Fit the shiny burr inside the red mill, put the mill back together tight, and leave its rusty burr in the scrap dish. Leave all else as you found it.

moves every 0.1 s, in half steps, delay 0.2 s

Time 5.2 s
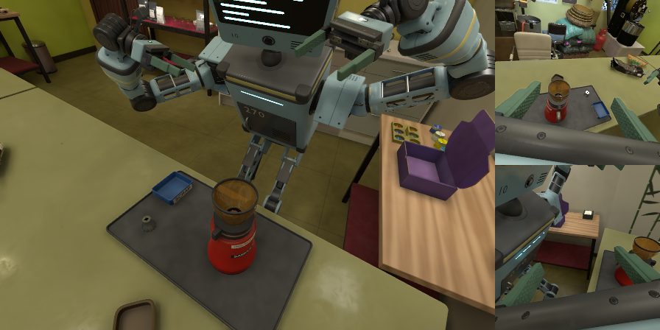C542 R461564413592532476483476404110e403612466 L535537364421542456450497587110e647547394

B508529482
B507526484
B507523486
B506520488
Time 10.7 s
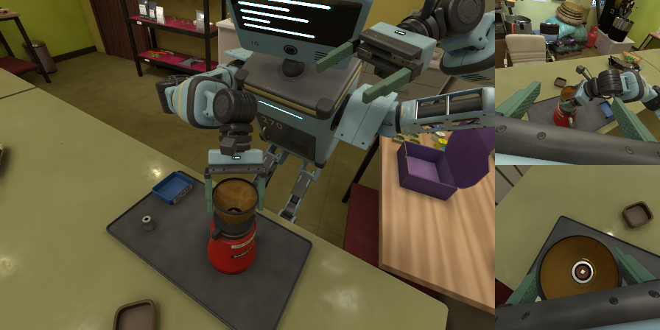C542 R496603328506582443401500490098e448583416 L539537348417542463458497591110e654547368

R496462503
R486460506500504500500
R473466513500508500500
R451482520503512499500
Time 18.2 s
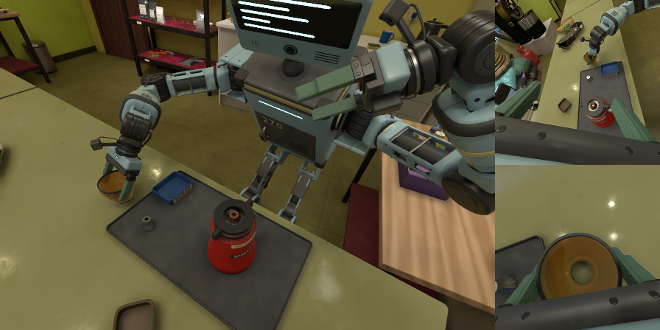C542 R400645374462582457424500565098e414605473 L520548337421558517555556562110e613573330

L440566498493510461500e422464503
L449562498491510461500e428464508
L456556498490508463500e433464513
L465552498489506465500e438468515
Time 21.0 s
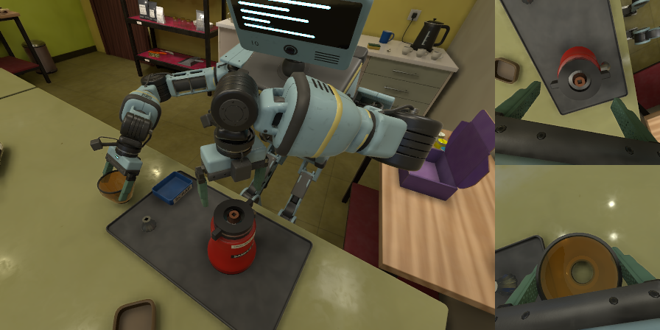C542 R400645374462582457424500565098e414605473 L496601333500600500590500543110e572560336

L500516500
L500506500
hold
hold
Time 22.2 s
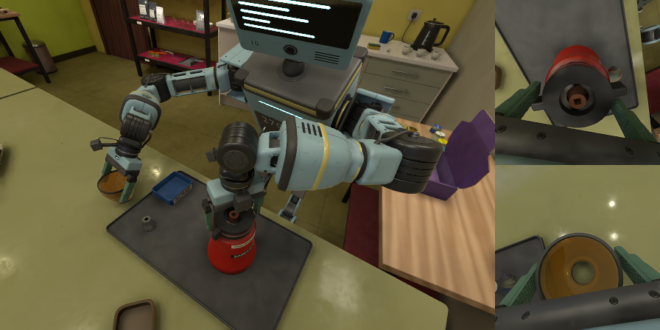C542 R400646373463582457424500565110e414606473 L498618333500600500590500544101e575567333

R512472515
R518460523 L500506500
R522450527 L500510500
R525444531e494472520 L502516501
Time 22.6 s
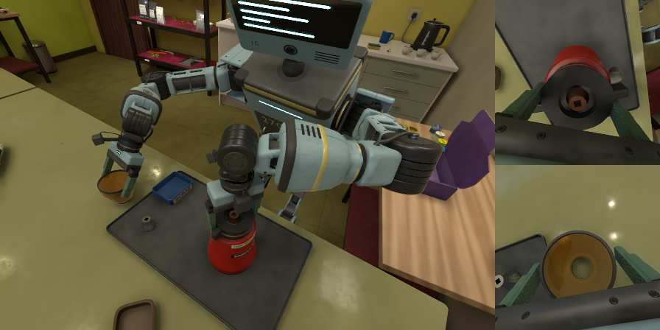C542 R402640377463582456424500565110e413603476 L498619333500600500590500544096e575567333

R524446528e495470518 L502520501500496500500
R519454523 L500522500500490500500
R511472513 L500522500500474500500
L500522500500454500500
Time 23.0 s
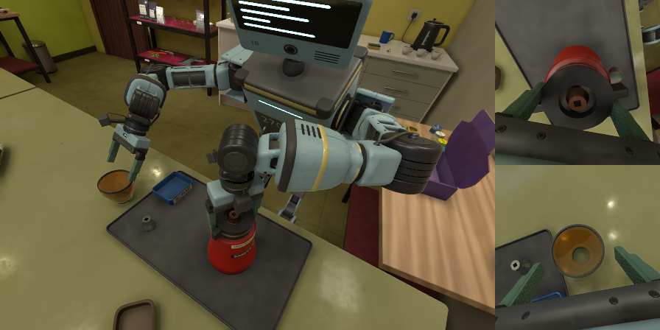C542 R408628383462582456424500565110e412598480 L498619333500600500589500545096e574567333

L500520500500436500500
L500520500500426500500e504494502
R499500497 L500518500500430500500e501492503
L500516500500438500500e504494502
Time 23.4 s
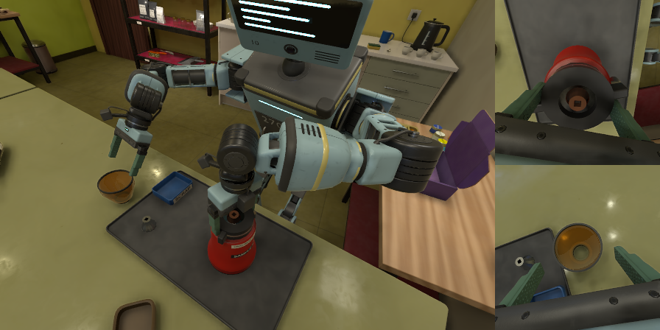C542 R408627383463582456424500565110e412598480 L498619333500600500564500577096e575566333

L500510500500452500500
L500504500500466500500
L500502500500482500500
hold
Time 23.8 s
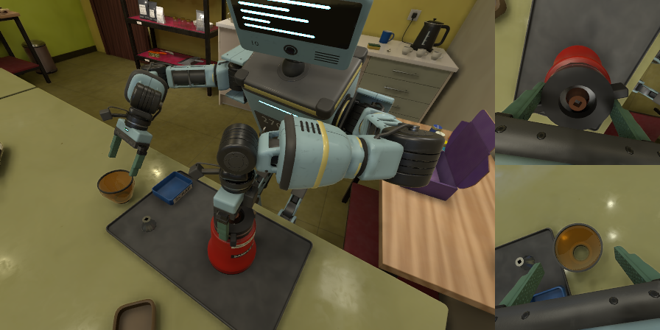C542 R408627383463582456424500565110e412598480 L498619333500600500533500594096e575564334

hold
L500502500500498500514
hold
L500500500500500500500
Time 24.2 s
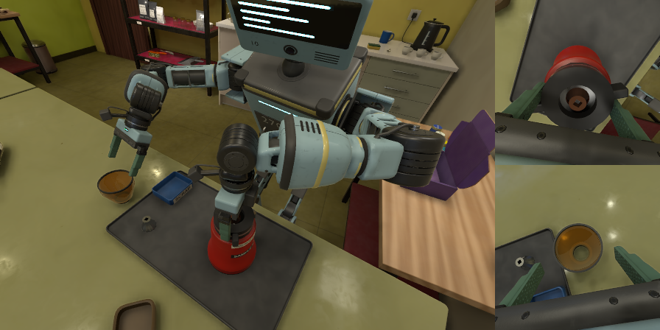C542 R408627383463582456424500565110e412598480 L498619333500600500531500595105e575564334

hold
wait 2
L501498498502500501500
L514494491505506498500
L532490485509510496500
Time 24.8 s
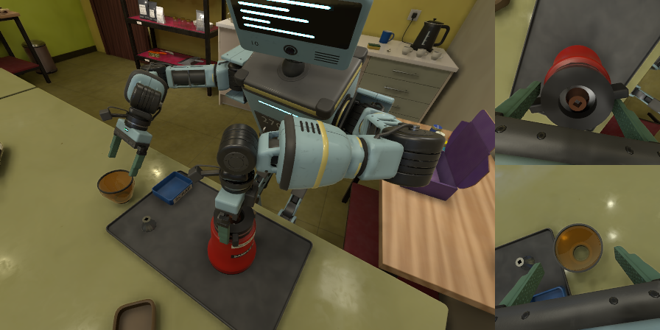C542 R408627383463582456424500565110e412598480 L498619333500600500531500595110e575564334

L555490490511512497500
L573492502511512497500
L586492529512512495500
L584492559512512495500e570494495
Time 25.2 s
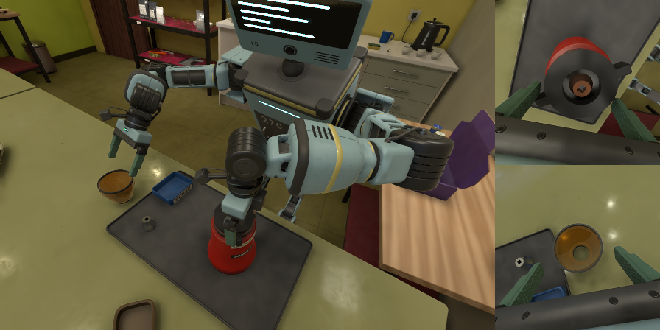C542 R408627383463582456424500565110e412598480 L506617331502600506538493592110e584565332

L559492587510514494500e542488501
L527492601510514494500e507488504
L484494600507512495500e465486507
L452498588504512497500e434486511
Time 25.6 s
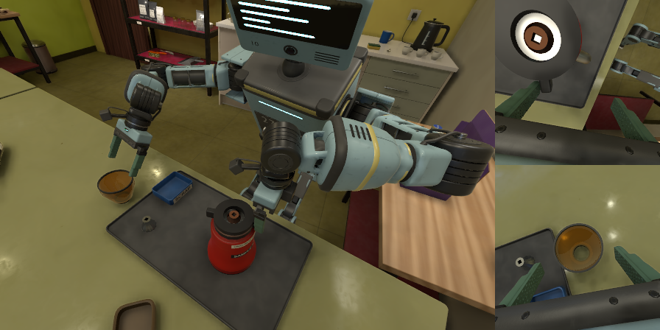C542 R408627383463582456424500565110e412598480 L521615345507599513546485587110e593563331

L422500563502512501500e410488517
L405500532502512501500
L400500493500514500500
L407502457500514500500
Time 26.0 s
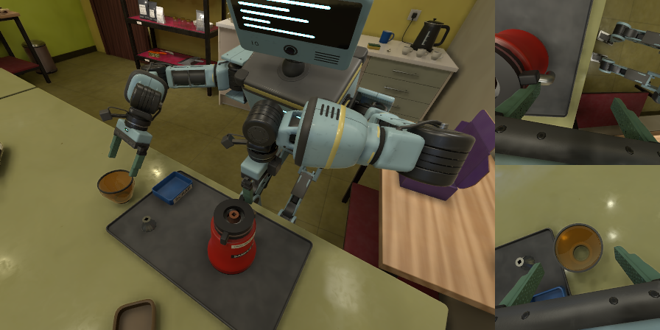C542 R408627383463582456424500565110e412598480 L509615361509598515554483583110e576561335

L429502423499514502500
L457502399499514502500
L494502389499512502500
L529502391499512502500
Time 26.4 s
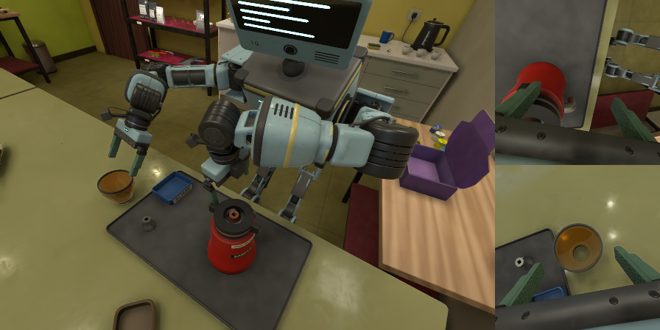C542 R408627383463582456424500565110e412598480 L492615350511598514562482576110e562565338

L566500408500512500500e557502477
L591500432498512499500e584494473
L607498467498512499500e604494473
L611498503500512500500e613496477
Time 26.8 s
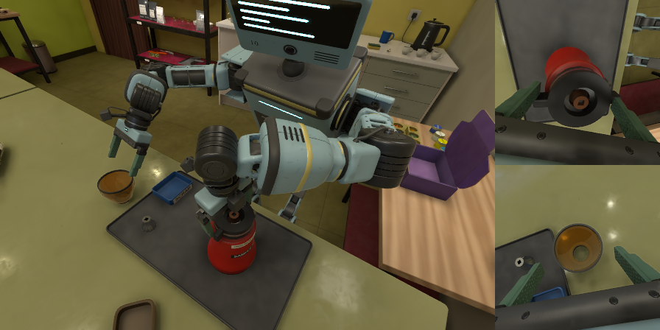C542 R408627383463582456424500565110e412598480 L500615329512598513569482570110e572567334

L599498544500514500500e601494487
L577498573500514500500e579494496
L544498594501512498500e540492500
L509498601501512498500e500486504
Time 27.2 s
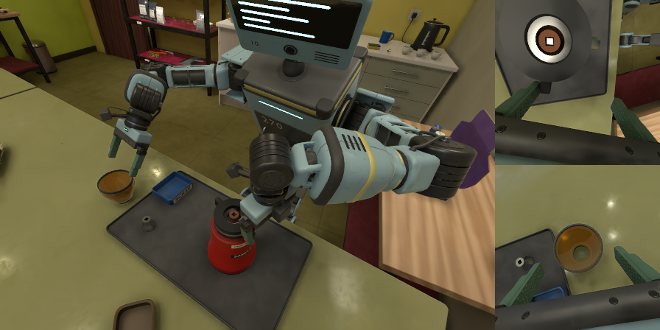C542 R408627383463582456424500565110e412598480 L522615332513599511576483563110e593566330

L471498595501512498500
L439498579503512499500
L414498550502514501500
L399500518500514500500
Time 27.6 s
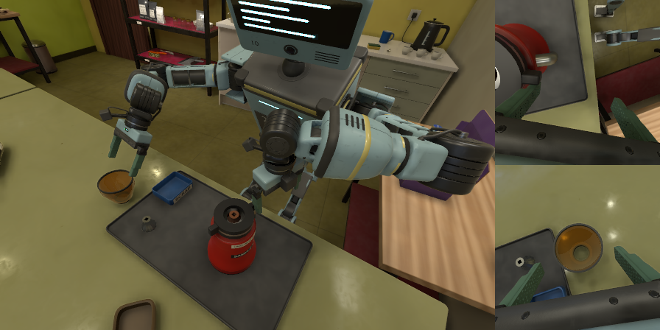C542 R408627383463582456424500565110e412598480 L520614354514598510582483555110e587563332

L399502477500514500500e407504524
L409502442500514500500e423510523
L436502411499512502500e447514515
L467502393499512502500
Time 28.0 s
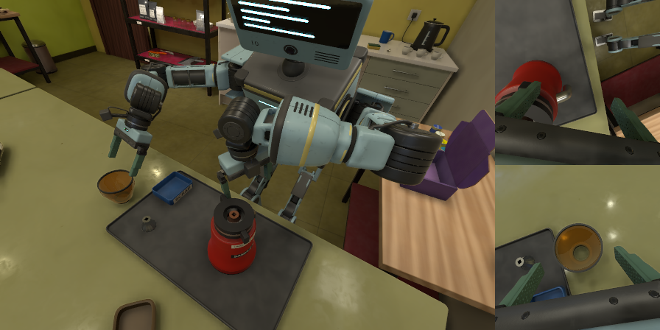C542 R408627383463582456424500565110e412598480 L501614353516598508586482548110e567564337

L509500387499512502500
L542500393500514500500
L574500412500514500500
L596500441497512501500
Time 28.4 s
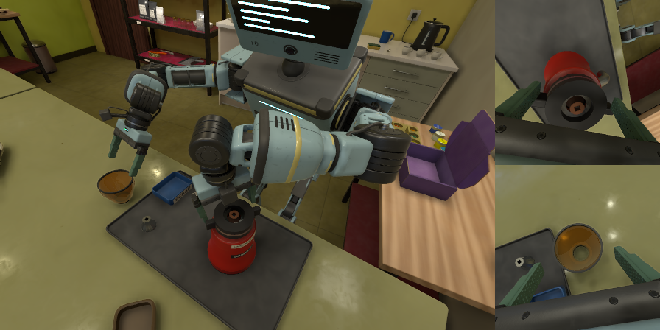C542 R408627383463582456424500565110e412598480 L497614331516598508590482539110e566567336

L608498482497512501500e608492474
L607498519500512500500e612490483
L589498555500512500500
L564498580501512498500
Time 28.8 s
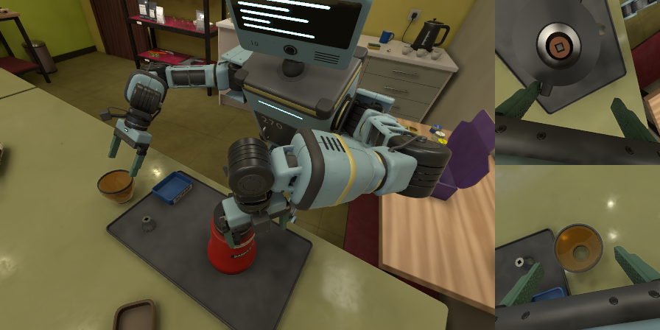C542 R408627383463582456424500565110e412598480 L517614322516599505594483530110e587567330

L527498595501512498500
L493498600501512498500
L456498590501514498500e444480509
L426498570503514499500e417482513
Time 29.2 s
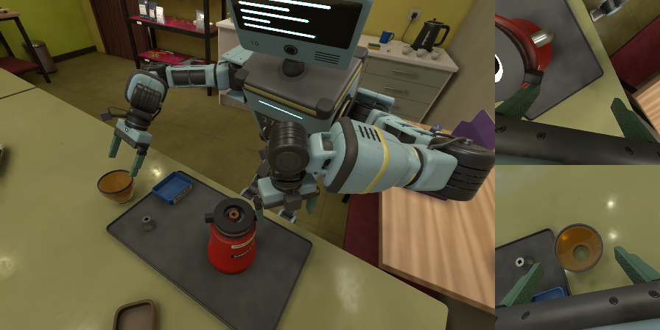C542 R408627383463582456424500565110e412598480 L528614339516599503596483522110e594565330

L403500536502512501500e401492517
L394500501502514501500e397502521
L401502460500514500500e412508522
L419502431500514500500e429514520
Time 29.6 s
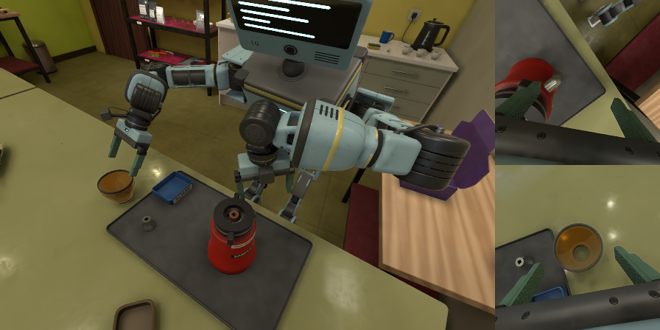C542 R408627383463582456424500565110e412598480 L512614350517598502598482512110e575563334

L448502417499512502500e455512513
L477500418499512502500e478514504
L496500433499512502500e492512498
L503502454498512504500e505504496
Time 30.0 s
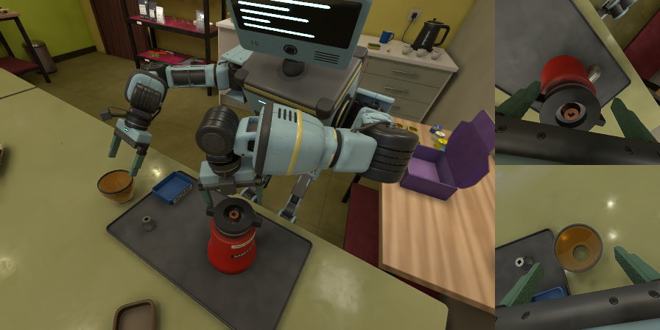C542 R408627383463582457424500565110e412598480 L497614337518598501598482502110e564566337

L505508482497508510500
L505514507500502518500
L505518521502500523500
L503516520502500523460
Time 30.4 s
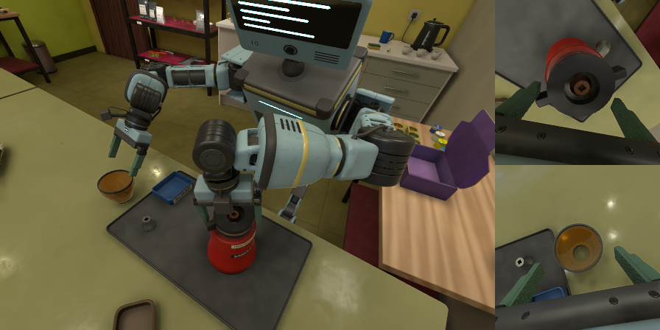C542 R408627383463582456424500565110e412598480 L497615329513599499599487495110e568567335

L503510513
L502504505500500504500
L501500503
L501500503500496500500
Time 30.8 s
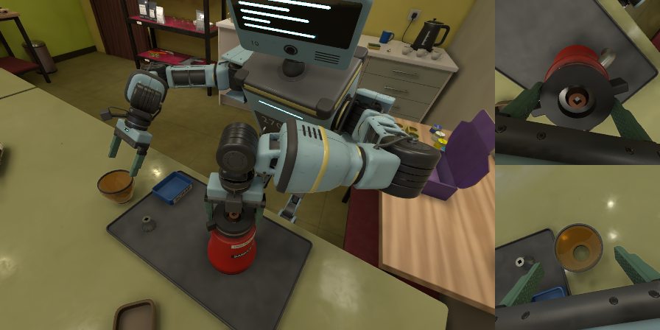C542 R408627383463582456424500565110e412598480 L498618332500600500600500495097e574569332

L501500503500484500500
L501500503500468500500
L501498503500446500500
L501496503500430500500
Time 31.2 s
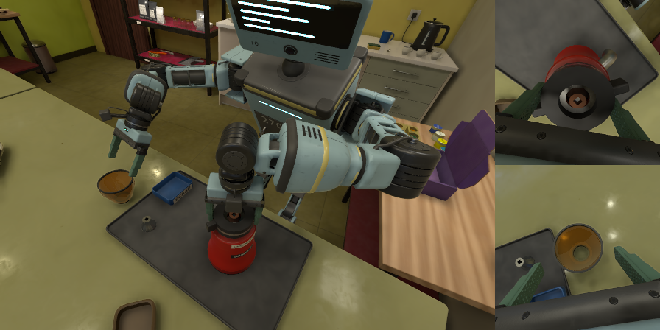C542 R408627383463582456424500565110e412598480 L498618332500600500600500503096e574569332

L501494503500426500500e500484504
L501492503500434500500
L500490500500452500500
L500490500500470500500
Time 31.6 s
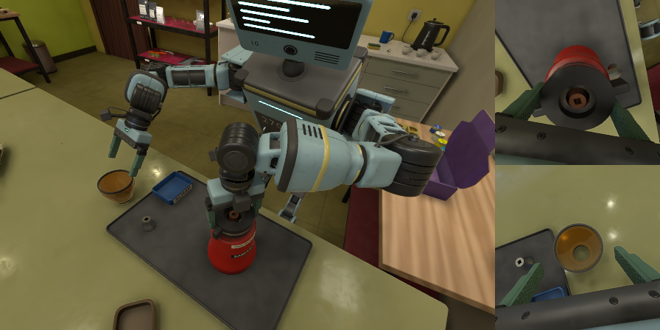C542 R408627383463582456424500565110e412598480 L498617332500600500587500550096e575566333

L500490500500484500500
hold
hold
hold
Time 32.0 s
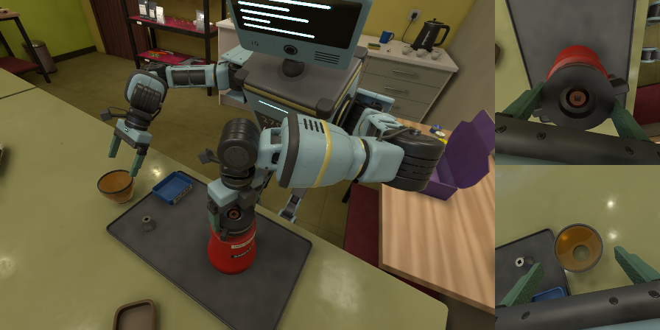C542 R408627383463582456424500565110e412598480 L498615333500600500575500566096e575565333

L500492500
L500482500
L501468498
L504460497
L514460494500496500500
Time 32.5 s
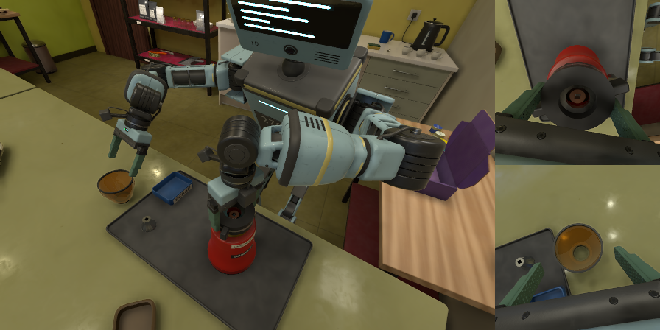C542 R408627383463582456424500565110e412598480 L498613333500600500575500566096e575564334

R503500499500500500460 L526466489500494500500
R512496495500498500460 L541480481500490500500
R524494488500496500460 L551496475501488498500
R546488476503492499460 L560508470501486498500e556500491
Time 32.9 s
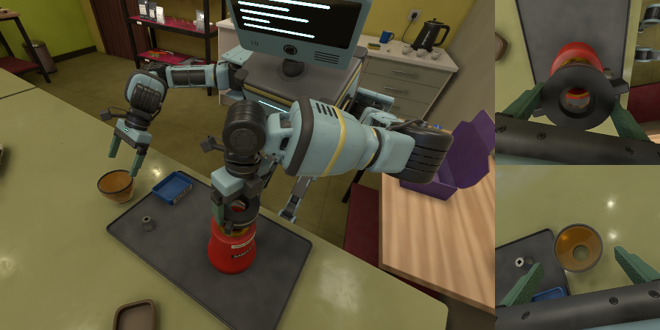C542 R408627383463582456424500565099e412598479 L502605331500600500573500568096e580561334

R567482467503488499463 L563516469500484500500
R581478461503486499500 L565522470500484500500
R589478458503484499500 L565530470500484500500
R590476456501484498500e517484432 L565536470500486500500
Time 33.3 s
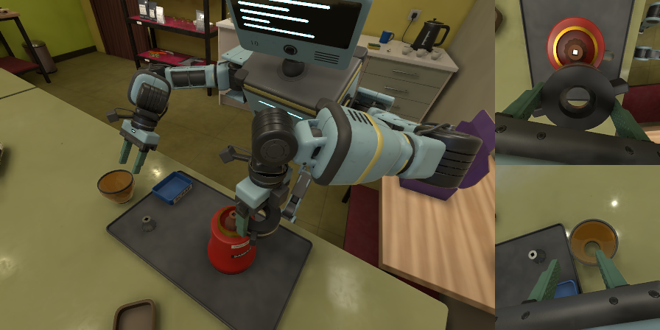C542 R419624377466583455420500559041e413597470 L515607324500600500565500576096e593563331

R590476456501484498500e520480431 L565542470500486500500
R590476456503484499500 L565546470501484498500
R590478456503484499500 L565552470501484498500
R591476455500484500500 L562558471500484500500
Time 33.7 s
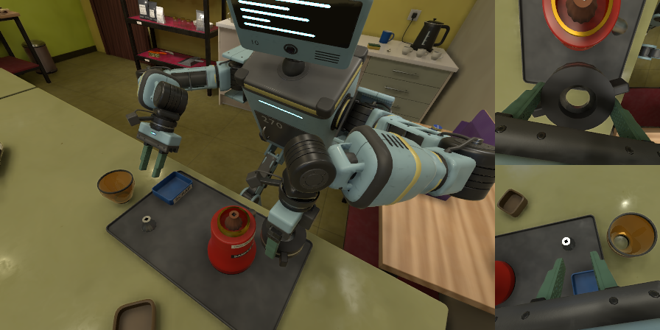C542 R439619367473584452413500549040e417593455 L529616318500600500556500583096e606569330

R592478457500484500500 L565566470500486500500e558530505
R592476457500484500500 L565570470500486500500e554526508
R590476456501484498500 L564574472500484500500
R590478456501484498500 L561578473498484499500
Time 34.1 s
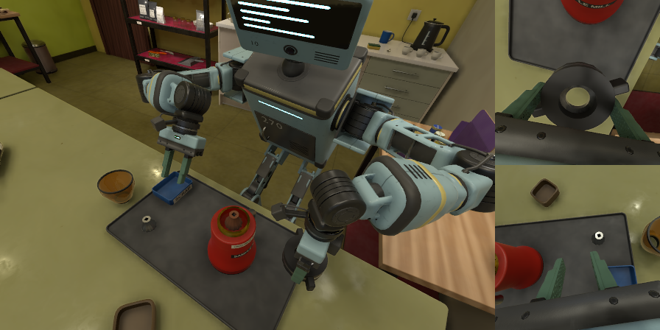C542 R458614357478584450408499539040e425590439 L542629311500600501546499589096e618575331

R590476456500484500500 L558580474498486499500
R590476456500484500500 L548572477500490500500
R587476457498484499500 L535562484500492500500
R580478462498484499500 L521546490
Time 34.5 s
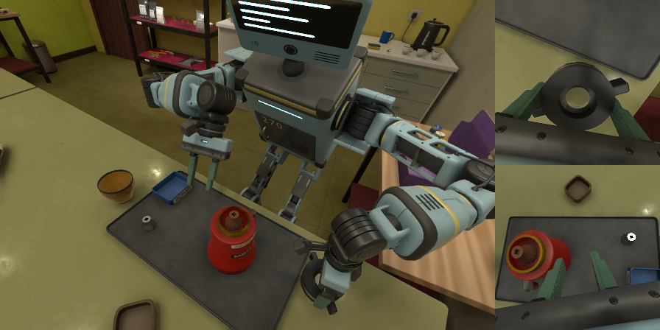C542 R478609348485585449404499527040e437586426 L555646305500600500536500593096e627583333

R568482468498486499500 L508532497500498500500
R549488476498492499500 L503518499
R530492486500496500500 L500510500
R513496493
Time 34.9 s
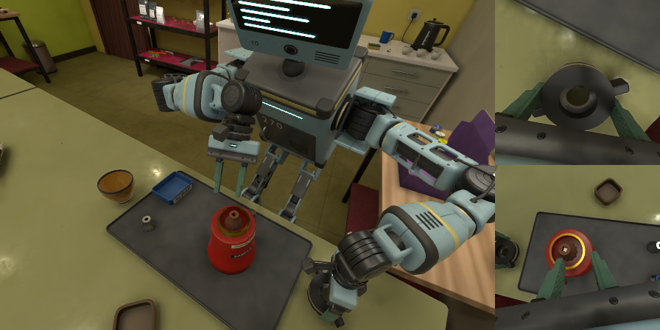C542 R494605339491584447401500517040e447583417 L559656303500600501533499594096e628586333

R504498497500498500500
hold
hold
R499508497 L500504500500500500513
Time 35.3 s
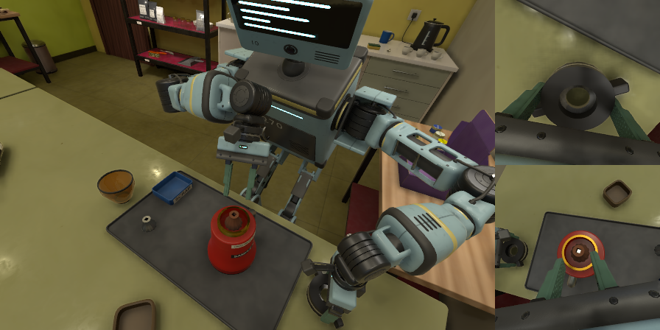C542 R497604338492584447401500516040e448582416 L559656303500600500533500594096e629586333

R497514492500502500500
R497526485
R497534480498504499500 L500496500
R497534480 L500484500
